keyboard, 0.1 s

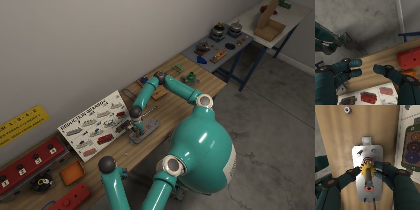R -111 1122 586, 0 100 -2, -69 1 72, 28, tips 0 -23 145, 12 22 146, -12 22 146. L -191 997 244, 1 100 0, -93 1 -36, 22, tips 0 20 129, 12 -19 130, -12 -19 130. Base. Camera 1195, 2 81 59, 100 -2 0

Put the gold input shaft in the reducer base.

R> f2 x15
